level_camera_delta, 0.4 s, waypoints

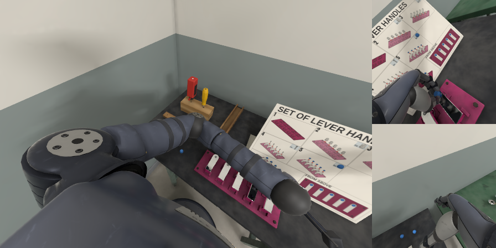R 827 331 38, -25 73 63, 97 17 18, 96, tips 15 -12 123, 21 106 124, 4 106 125, -13 107 122, -28 104 102. L 327 516 84, -1 100 -1, -86 -1 -52, 8, tips 15 -35 124, 25 -58 125, 7 -58 126, -10 -43 56, -22 -41 51. Base. Head 35 52. Camera 1459, 0 79 61, 100 0 0

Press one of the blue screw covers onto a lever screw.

R500500500i500500500r500500500 L501495500500500500512t500508500i500491500m500490500r500501501l500500500 B500500500
